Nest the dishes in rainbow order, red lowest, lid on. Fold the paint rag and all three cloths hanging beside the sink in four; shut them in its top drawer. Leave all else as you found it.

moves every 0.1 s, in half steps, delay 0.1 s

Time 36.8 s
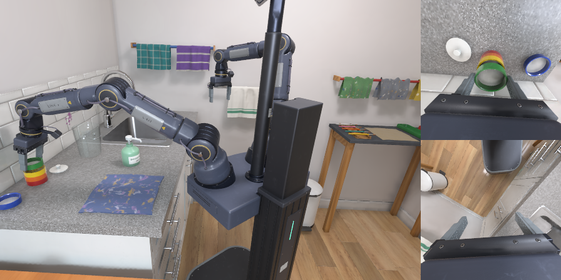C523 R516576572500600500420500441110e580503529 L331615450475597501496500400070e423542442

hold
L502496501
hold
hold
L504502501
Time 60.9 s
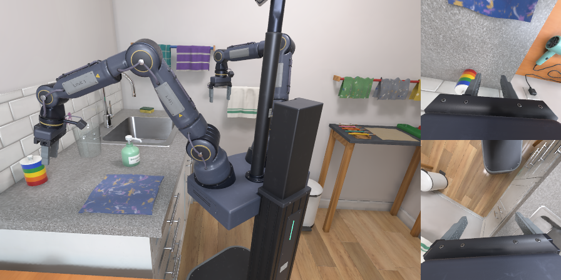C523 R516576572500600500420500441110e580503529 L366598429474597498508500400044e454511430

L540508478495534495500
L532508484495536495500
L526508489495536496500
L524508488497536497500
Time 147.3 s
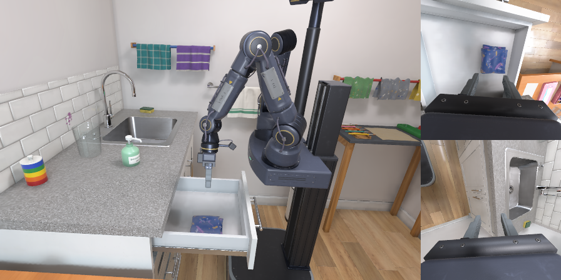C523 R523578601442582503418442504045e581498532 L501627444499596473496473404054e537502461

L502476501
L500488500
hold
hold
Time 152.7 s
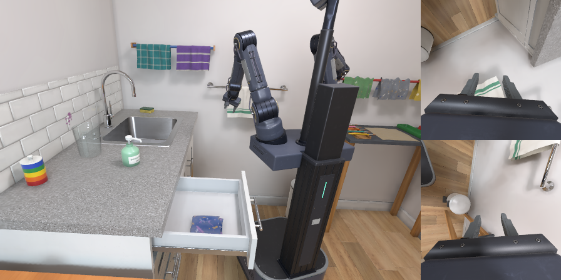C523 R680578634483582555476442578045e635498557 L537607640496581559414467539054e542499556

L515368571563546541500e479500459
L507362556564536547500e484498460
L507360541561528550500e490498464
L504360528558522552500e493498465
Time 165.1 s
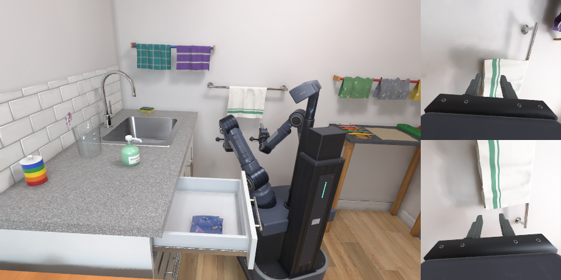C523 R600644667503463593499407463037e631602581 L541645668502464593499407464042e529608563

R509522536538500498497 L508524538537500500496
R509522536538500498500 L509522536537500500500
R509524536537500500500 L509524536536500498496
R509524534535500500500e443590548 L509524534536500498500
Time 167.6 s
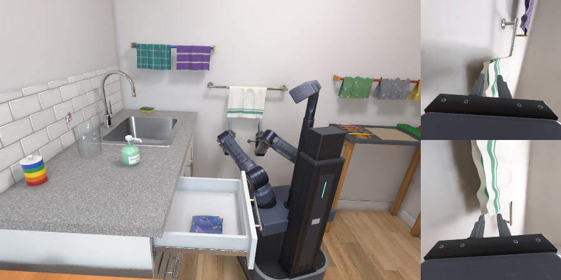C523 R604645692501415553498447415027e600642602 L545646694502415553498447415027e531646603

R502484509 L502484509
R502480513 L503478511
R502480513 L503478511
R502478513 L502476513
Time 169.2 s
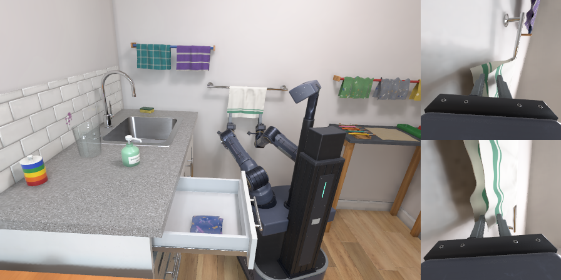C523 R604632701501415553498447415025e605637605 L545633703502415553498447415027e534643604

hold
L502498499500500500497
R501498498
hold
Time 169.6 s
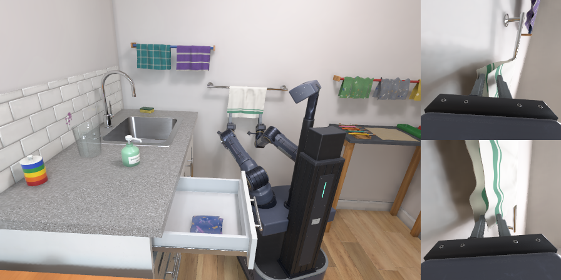C523 R604632701501415553498447415026e605637605 L545633703502415553498447415027e534643604

hold
hold
hold
hold
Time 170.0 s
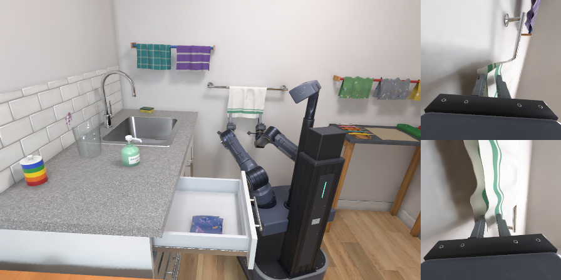C523 R604632701501415553498447415026e605637605 L545633703502415553498447415024e534643604

hold
L501498498500500500503
R502500499500500500495 L501498498500500500495
R502500501 L502500501
R501500502 L501502502500500500495
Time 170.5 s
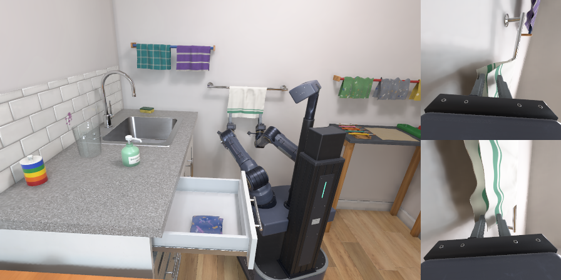C523 R604632701501415553498447415026e605637605 L545633703502415553498447415027e534643604

R501502502 L501502502
R501502502500500500495 L501500502500500500495
R501500502
R501500502500500500495 L502500501500500500495
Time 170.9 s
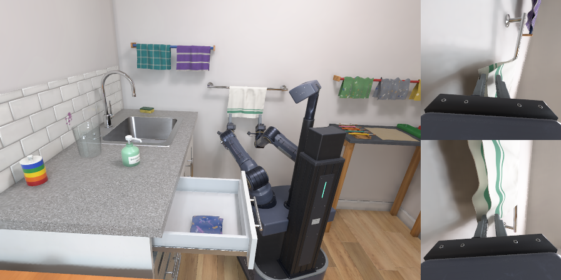C523 R604632702501415553498447415016e605638606 L545633704501415553498447415022e534644605

L502500501500500500495
R502500499500500500497 L502500501500500500496
L502498499
R502498499500500500497 L502498499500500500496
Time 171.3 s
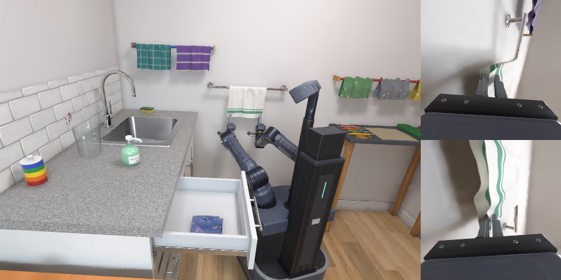C523 R604633702501415553498447415006e605638606 L545634704501415553498447415010e535645605

L502498499500500500497
hold
L502498499502500501497
hold
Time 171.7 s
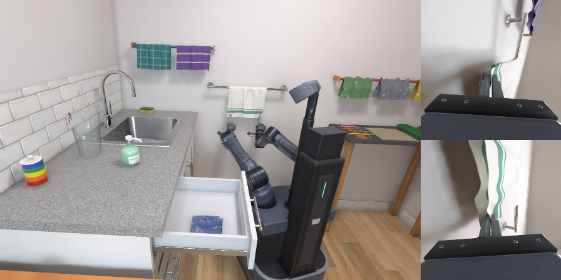C523 R604633702501415553498447415002e605638606 L545634704501415553498447415002e535645605

hold
L501498498
hold
L501498498500500500505
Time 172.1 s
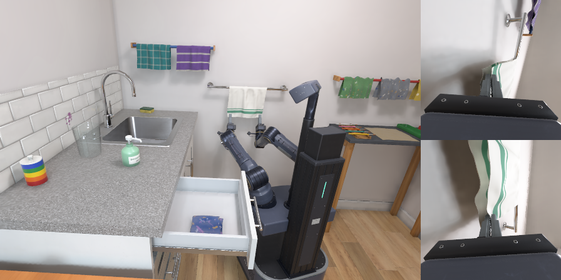C523 R604633702501415553498447415002e605638606 L545634704501415553498447415002e535645605

hold
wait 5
R500498492498500501500 L501496490498500501500
R499498481496500501500e491492481 L502496480496500501500
R500496465494500500500 L500494465492500500500
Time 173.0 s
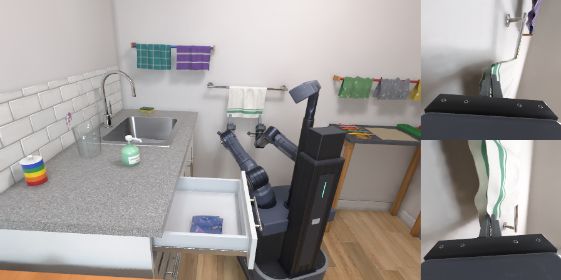C523 R604633701501416554498446416002e605638605 L545633703502416554498446416002e534644605

R501496452489500501500 L499494454489500501500
R500492442487500501500 L499490444487500502500
R499490437485500500500 L501488438485500502500
R499486437483500501500 L500484435484500499500
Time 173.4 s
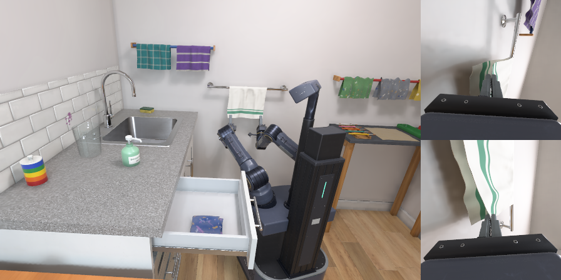C523 R603632691501421561498439421002e603631596 L545632693502421561498439421002e531634597

R500480440483500501500e514448427 L499480439484500499500
R500474440483500501500 L500474440485500502500
R500472440485502502500 L500470442485500502500
R500468442485500502500 L499466444483500501500
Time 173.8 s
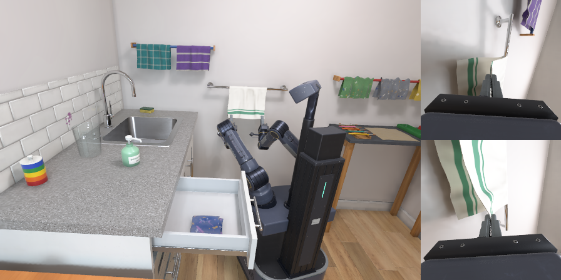C523 R603628678501429570499430429002e607619580 L544628680502429570498430429002e528620583

R501464446484500499500 L501464446483500501500
R502460449484500499500 L500460448484500499500
R500458450483500501500 L500456450484500499500
R501454452483500501500 L501452452483500501500
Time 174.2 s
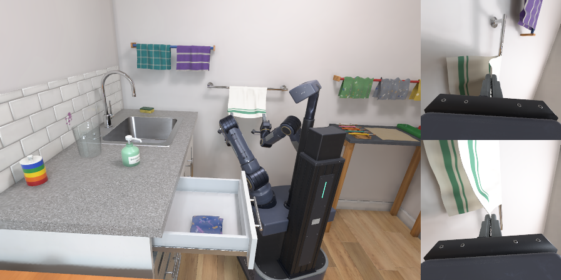C523 R603621668501437578498422437002e618607565 L544622670502437578499422437002e530608566

R502450457483500501500e578462443 L502452457483500501500
R501448459483500501500 L501448461483500501500
R501446461483500501500 L502446463483500501500
R502444465484500499500 L502442465483500501500
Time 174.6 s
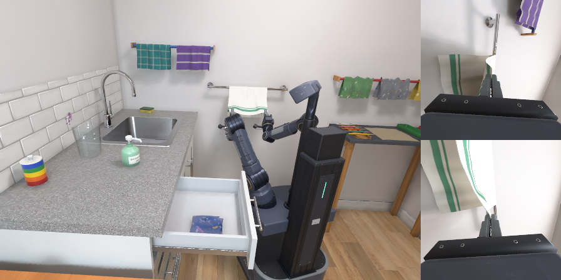C523 R603611659502447585499415447002e635598553 L544612660502447585499415447002e536600546

R502442471485500500500 L501442469484500499500
R501444475485500500500 L501444473484500499500
R502454480487500501500 L502454480485500500500
R502466484491500502500 L500464485491500502500
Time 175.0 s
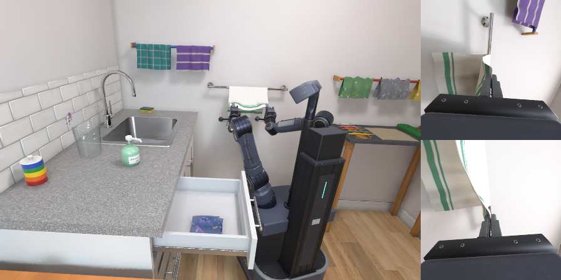C523 R603598652502459591499409459002e653594549 L544599654502459591499409459002e542597528

R501476490494500500500 L501476490494500500500
R502488494
hold
R502498499
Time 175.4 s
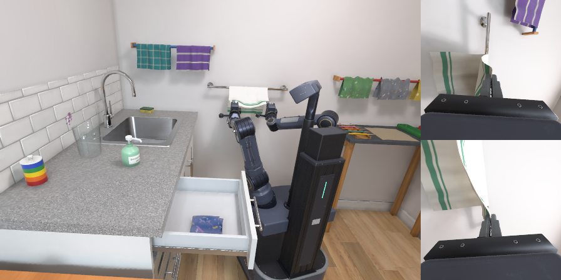C523 R603594650502463593499407463002e660593549 L544595652502463593499407463002e545596522

hold
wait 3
R502496499 L501494498
R501492498e495494495 L501490498e502492499
R501484498e493486494 L502484499e502484501
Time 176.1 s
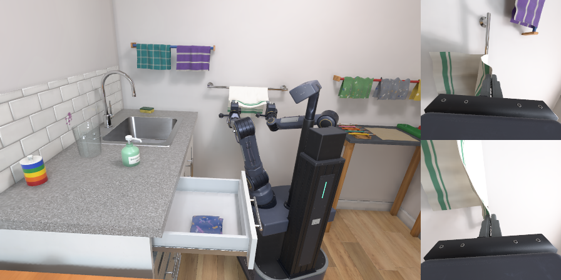C523 R603594650502463593499407463002e660593549 L544594652502463593499407463002e545596522

R502478499e497478497 L502478499e500476500
R502472499e500472500 L502472499e500472500
R502466499e499464502 L502464499e500466500
R502460499e499460502 L502458499e500460500
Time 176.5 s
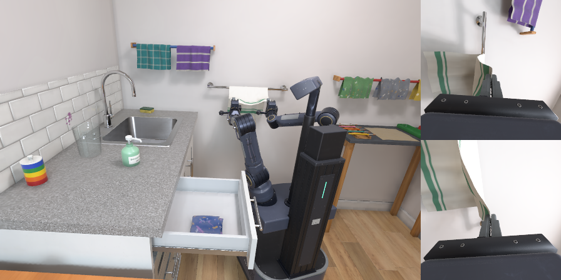C523 R603590650502462593499407462002e659589548 L544590652502463593499407463002e545592522

R502452499e502456501 L502452499e500456500
R501448498e502456501 L501448498e501458498
R501446498e504456501 L501446498e501458496
R502452499e502458501 L502452499e501458498
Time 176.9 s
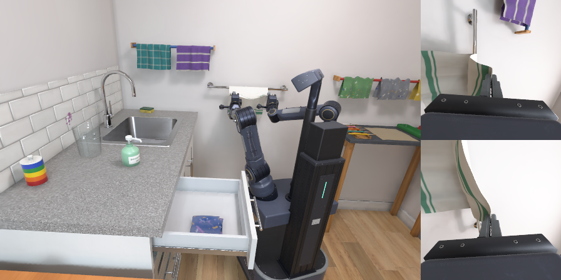C523 R603580650502462593499407462002e660580548 L544580652502463593499407463002e545583522

R502460499e500458500 L502458499e500458500
R502456499e500458500 L502456499e500456500
R502456499e500458500 L502456499e500458500
R502454499e500456500 L502454499e500458500
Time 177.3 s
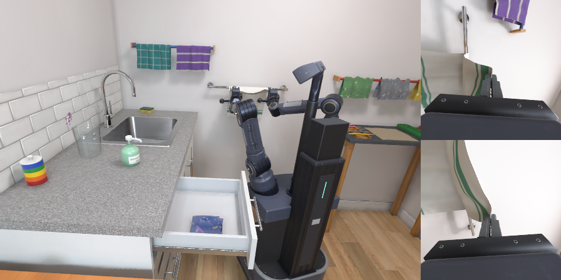C523 R603569650502462593499407462002e660571548 L544569652502463593499407463002e545574521

R502458499e499458502 L502458499e500456500
R502458499e499458502 L501458498e500458500
R502460499e498458499 L501458498e500458500
R501458498e500458500 L502456499e500458500
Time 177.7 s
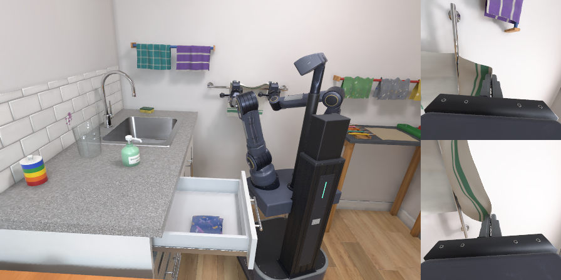C523 R603560650502462593499407462002e660561549 L544560652502463593499407463002e545565521

R501458498e500458500 L502458499e500458500
R502454499e502458501 L502454499e500458500
R502456499e500458500 L502456499e500458500
R502456499e500458500 L502456499e500458500
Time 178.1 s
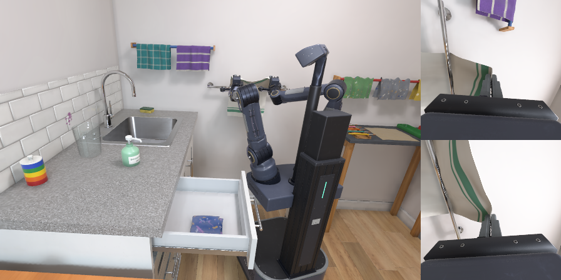C523 R602552650502463593499407463002e660552549 L544552652502463593499407463002e545556521

R502458499e500458500 L502458499e500458500
R502460499e500460500 L502460499e500458500
R502460499e498458499 L502458499e500458500
R502456499e500458500 L502456499e500458500
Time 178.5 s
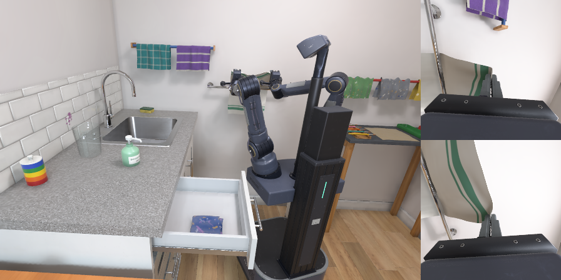C523 R603542650502463593499407463002e660543549 L544542652502463593499407463002e545547522

R502454499e500458500 L502454499e500458500
R503458497e500458500 L502458499e500458500
R503458497e500458500 L502456499e500458500
R501458498e500458500 L502456499e500458500
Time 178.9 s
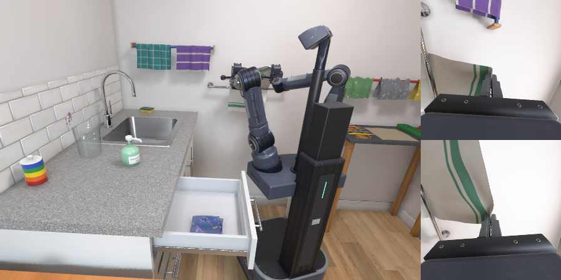C523 R603534650502462593499407463002e660534548 L544534652502463593499407463002e545538522

R502456499e499458502 L502456499e501458498
R502458499e500458500 L501458498e500458500
R502456499e500458500 L503456497e500458500
R502456499e500458500 L503456497e500458500
